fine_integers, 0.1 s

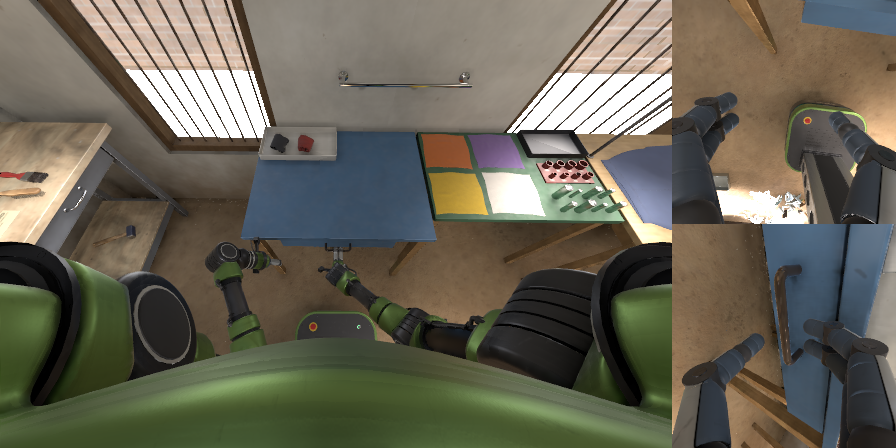R 441 -9 698, 82 -1 -58, 58 -1 82, 40, tips 0 -29 146, 12 28 147, -12 28 147. L 354 281 843, 21 6 -98, 3 -100 -6, 93, tips 0 56 146, 12 -54 146, -12 -54 147. Base. Head 0 63. Camera 95 1 1705, 45 0 -89, 0 -100 0
44056,-940,69846,16554,16337,8475,3953,0,-2901,14570,1152,2762,14670,-1151,2763,14668,35421,28106,84254,-30656,-423,-3196,9280,0,5572,14558,1152,-5402,14649,-1152,-5434,14689,0,0,0,7,11007

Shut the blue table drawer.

41869,-1187,71547,16858,16203,8215,4665,0,-3293,14570,1152,3212,14670,-1152,3213,14668,35417,28107,84266,-30650,-422,-3200,9312,0,5653,14589,1151,-5450,14651,-1151,-5419,14719,5,1,0,25,11003
